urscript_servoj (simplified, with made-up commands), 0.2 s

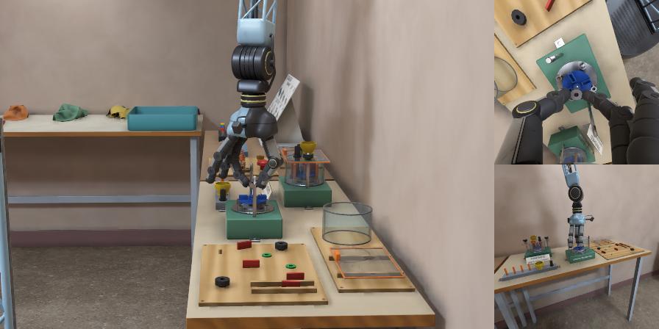R joints 2 73 -9 114 -53 -11 -87, 532 -99 116, 0 0 -100, -70 71 0, 19, tips 0 -23 175, 30 101 173, 0 20 177, -30 100 173. Torso joints 909. Camera 5 -1648 484, 31 93 -20, 95 -31 0
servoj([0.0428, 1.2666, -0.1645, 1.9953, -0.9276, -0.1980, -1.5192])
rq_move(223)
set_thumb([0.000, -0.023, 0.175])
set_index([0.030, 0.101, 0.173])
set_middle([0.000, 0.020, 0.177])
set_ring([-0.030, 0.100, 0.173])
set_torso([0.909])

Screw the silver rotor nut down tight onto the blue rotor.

servoj([0.0395, 1.2795, -0.1688, 1.9871, -0.9238, -0.2043, -1.5197])
rq_move(248)
set_thumb([0.000, -0.019, 0.174])
set_middle([0.000, 0.013, 0.175])
